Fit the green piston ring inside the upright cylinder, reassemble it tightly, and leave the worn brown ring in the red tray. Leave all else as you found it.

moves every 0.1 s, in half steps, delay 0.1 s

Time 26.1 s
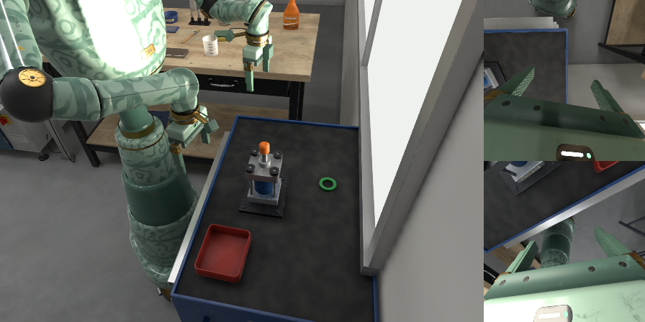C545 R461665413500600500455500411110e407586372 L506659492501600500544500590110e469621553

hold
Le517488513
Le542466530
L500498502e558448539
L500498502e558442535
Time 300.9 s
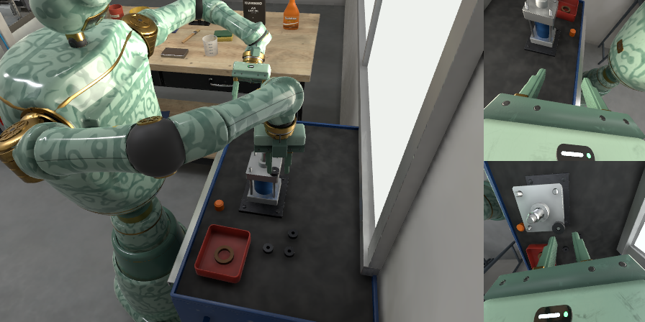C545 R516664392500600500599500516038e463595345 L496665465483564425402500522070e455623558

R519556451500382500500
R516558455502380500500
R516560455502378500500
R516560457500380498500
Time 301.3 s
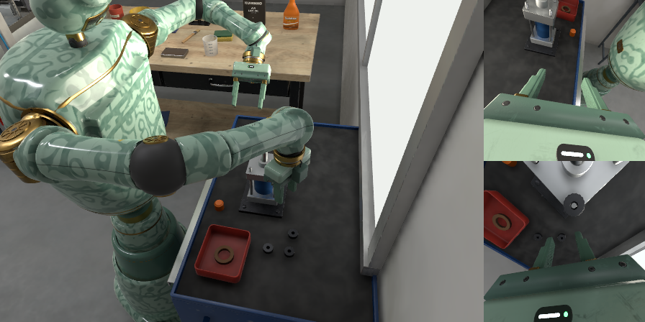C545 R520677382499600501553500585040e464603341 L496665465483564425402500522070e455623558

R516560459500380498500
R514560463500386498500
R512556469500396500500
R507544478500420500500
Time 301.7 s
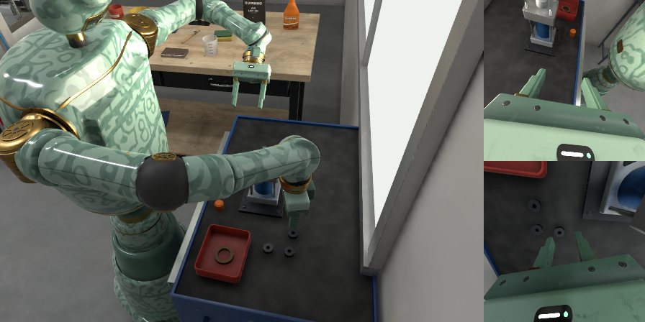C545 R523689374500600500475500597040e464610340 L496665465483564425402500522070e455623558

R505528488502446498500
R500512496500472498500
hold
R500500500500500500500
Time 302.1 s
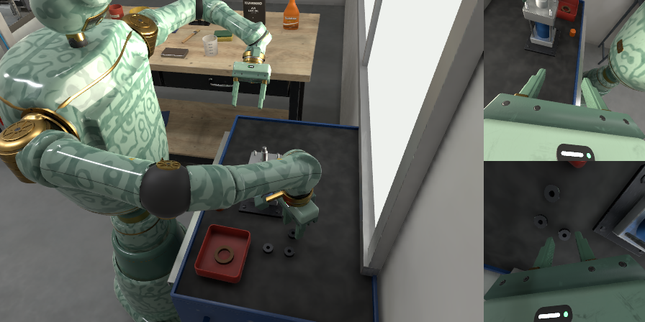C545 R524693373500600500451500587040e465612340 L496665465483564425402500522070e455623558

R500500500
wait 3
R498498500
hold
hold
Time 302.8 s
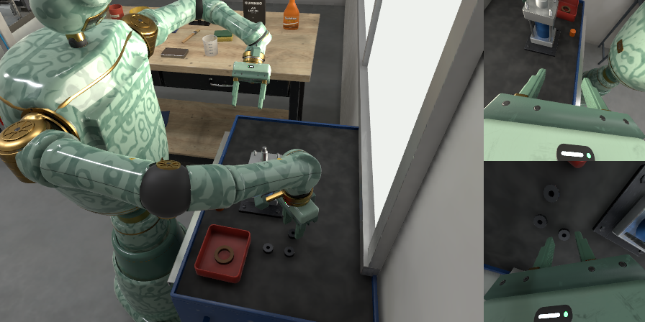C545 R524693373500600500451500587040e465612340 L496665465483564425402500522070e455623558

hold
R500516500
R502532502
R502536502
R500528500
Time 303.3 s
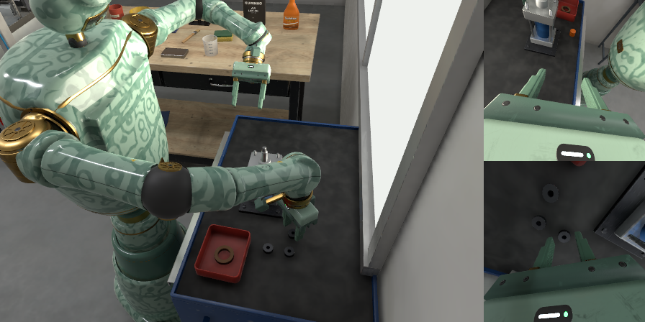C545 R524697373500600500451500587040e465616341 L496665465483564425402500522070e455623558

R498516500
R498506500
hold
hold
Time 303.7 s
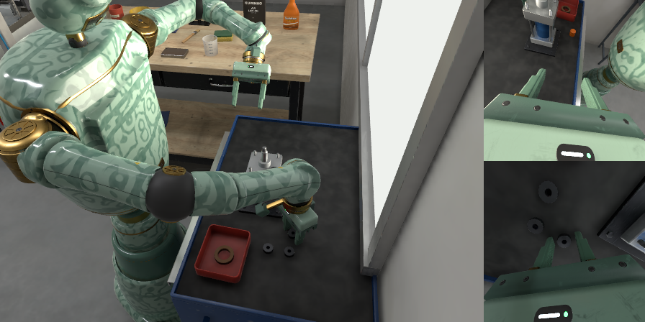C545 R524700373500600500451500587040e465617342 L496665465483564425402500522070e455623558

R500498500500500500474
hold
hold
hold
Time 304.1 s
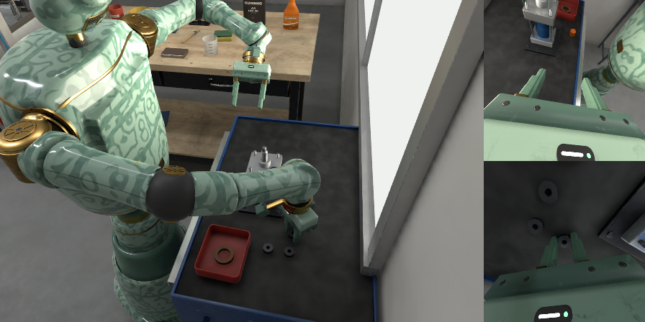C545 R524700373500600500451500587025e465617342 L496665465483564425402500522070e455623558

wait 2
R498480502500488500500
R496460506500472500500
R491432516500446500500
R482412531500420500500
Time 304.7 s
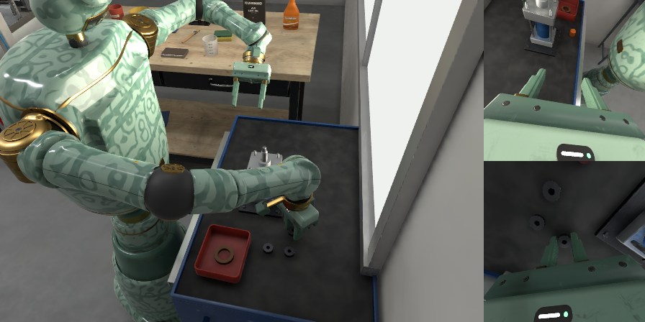C545 R524695374500600500440500580025e465612341 L496665465483564425402500522070e455623558

R476398547500404500500
R469396556500396500500
R465396564500392502500
R462398570500392502500
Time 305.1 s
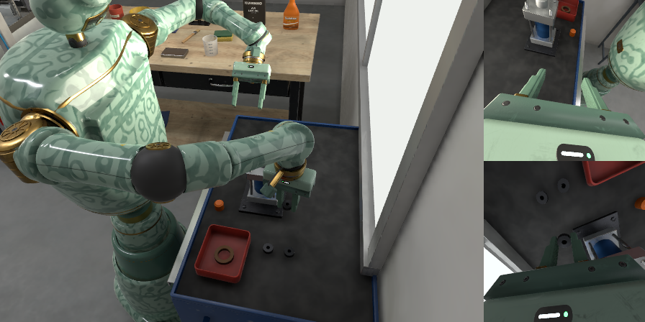C545 R519675384501600500403501522025e463598342 L496665465483564425403500522070e455623558

R462400574502392502500
R462404576502392502500
R458412582500392502500
R455428586500394500500
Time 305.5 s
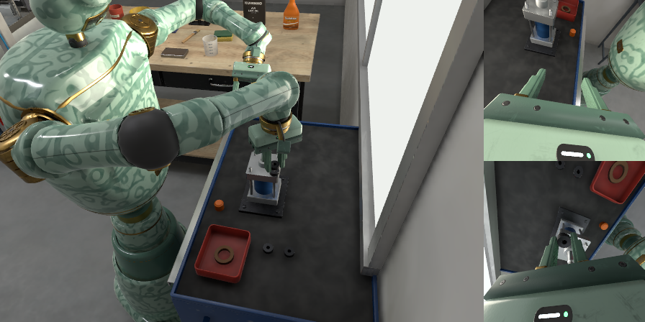C545 R511654399500600500415500447025e461585349 L496665465483564425403500522070e455623558

R458464582500404500500
R464504570502414500500
R475550549502418502500
R484578529502420502500
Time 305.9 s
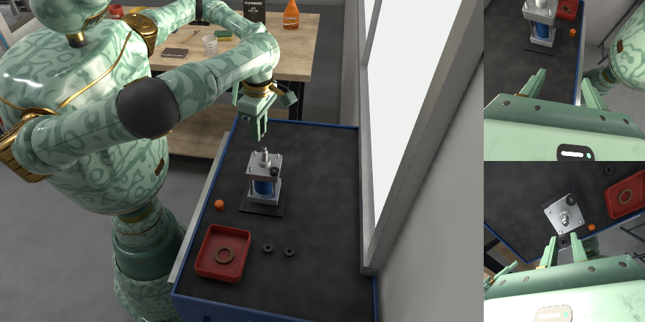C545 R503650415501600500467500406025e463585357 L496665466483564425403500522070e455623558

R493572512500436500500
R496550504500456498500
R498524500500478500500
hold
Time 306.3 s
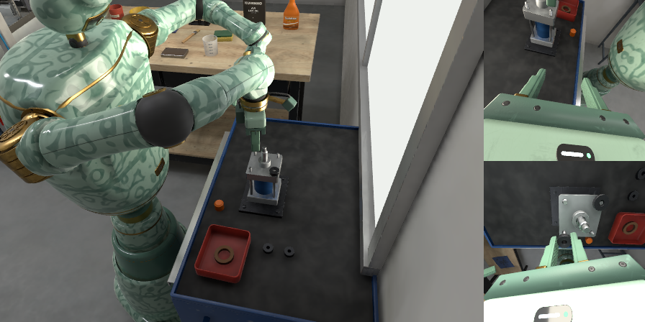C545 R502663418500600500508500400025e465591358 L496665465483564425402500522070e455623558

R500498500500500500500
hold
R498498500
R498502500
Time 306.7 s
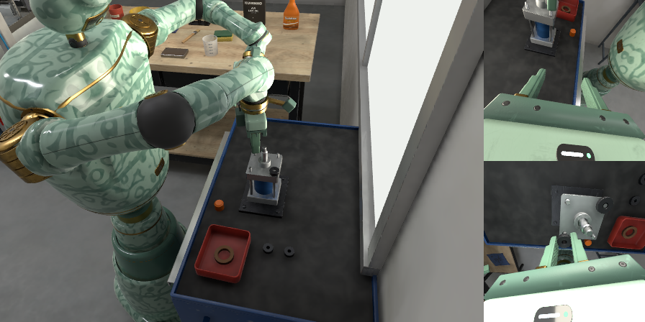C545 R502663418500600500509500400025e465591358 L496665465483564425402500522070e455623558

R498504500
R498510500
R498516500
R498518500
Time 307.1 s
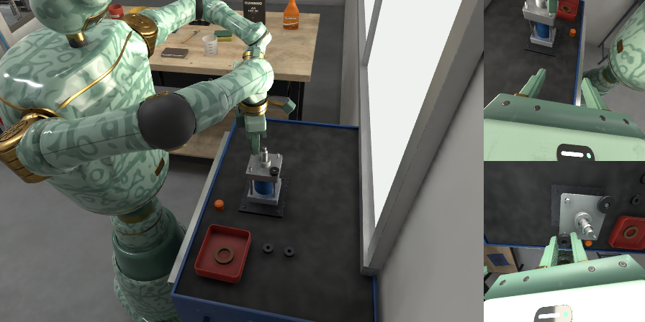C545 R501666418500600500508500400025e466592358 L496665465483564425402500522070e455623558

R500518500
R500512500
hold
hold
